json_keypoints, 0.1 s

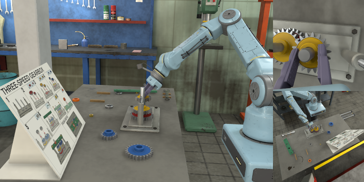R 528 -242 111, 62 17 -76, 26 -97 0, 33. Base. Camera 486 965 448, 6 -96 -26, -100 -7 2
{"arm": {"points": [453.3, -263.0, 202.3, 521.0, -217.0, 110.7, 534.8, -267.8, 110.5]}, "base": [0.0, 0.0, 0.000]}

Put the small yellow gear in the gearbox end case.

{"arm": {"points": [452.1, -263.8, 185.3, 521.0, -222.2, 93.7, 532.4, -264.3, 93.5]}, "base": [0.0, -0.1, 0.000]}
